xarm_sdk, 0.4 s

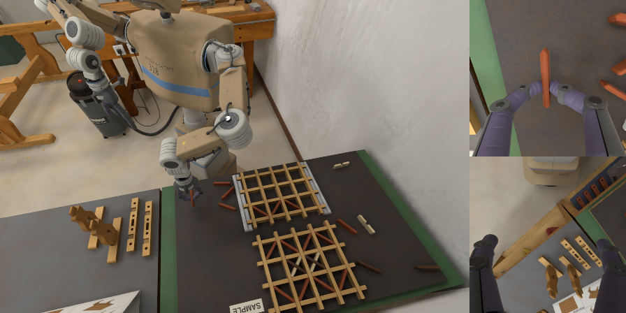R 345 -24 339, 0 0 -100, 0 100 0, 126, tips 0 -74 146, 0 74 147. L 385 305 88, 1 0 -100, -71 70 0, 3, tips 0 8 145, 0 -11 146. Base. Camera 609 697 881, -50 -36 -79, -54 84 -4
right.set_servo_cartesian([345.3, -23.8, 338.5, -179.9, -0.1, -180.0])
right.set_gripper_position(850)
right.move_thumb(0.0, -74.4, 146.1)
right.move_index(0.0, 73.6, 146.7)
left.set_servo_cartesian([385.1, 305.4, 87.5, -179.8, 0.4, -134.6])
left.set_gripper_position(20)
left.move_thumb(0.0, 8.2, 144.6)
left.move_index(0.0, -11.4, 145.6)
base.move(0.0, 0.0, 0.0)

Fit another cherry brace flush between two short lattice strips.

right.set_servo_cartesian([345.3, -23.8, 338.4, -179.9, 0.0, -180.0])
left.set_servo_cartesian([385.0, 305.3, 88.9, -180.0, 0.3, -134.6])
left.set_gripper_position(0)
left.move_thumb(0.0, -17.9, 128.0)
left.move_index(0.0, 27.8, 118.7)
